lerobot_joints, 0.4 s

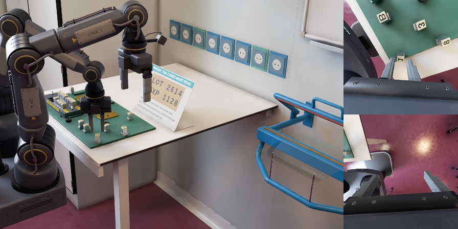R joints 27 -7 10 71 -19 109 -24, 294 -422 337, 0 0 -100, 0 -100 0, 110. L joints -70 40 -29 99 5 59 103, 335 -81 70, 0 0 -100, 88 -48 0, 28. Torso joints 510. Base. Camera -364 -1476 818, 55 73 -41, 80 -60 1
{"right_j1.pos": 26.8, "right_j2.pos": -6.9, "right_j3.pos": 9.7, "right_j4.pos": 71.2, "right_j5.pos": -18.9, "right_j6.pos": 108.6, "right_j7.pos": -24.3, "right_grip.pos": 100, "left_j1.pos": -69.7, "left_j2.pos": 40.0, "left_j3.pos": -28.6, "left_j4.pos": 99.3, "left_j5.pos": 4.6, "left_j6.pos": 58.9, "left_j7.pos": 103.3, "left_grip.pos": 26, "t1.pos": 509.7, "forward.pos": 0.0, "left.pos": 0.0, "turn_left.pos": 0.0}

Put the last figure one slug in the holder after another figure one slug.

{"right_j1.pos": 26.8, "right_j2.pos": -6.9, "right_j3.pos": 9.8, "right_j4.pos": 71.2, "right_j5.pos": -19.0, "right_j6.pos": 108.6, "right_j7.pos": -24.2, "right_grip.pos": 100, "left_j1.pos": -68.4, "left_j2.pos": 42.8, "left_j3.pos": -27.7, "left_j4.pos": 101.8, "left_j5.pos": 5.5, "left_j6.pos": 53.5, "left_j7.pos": 102.5, "left_grip.pos": 26, "t1.pos": 509.7, "forward.pos": 0.0, "left.pos": 0.0, "turn_left.pos": 0.0}
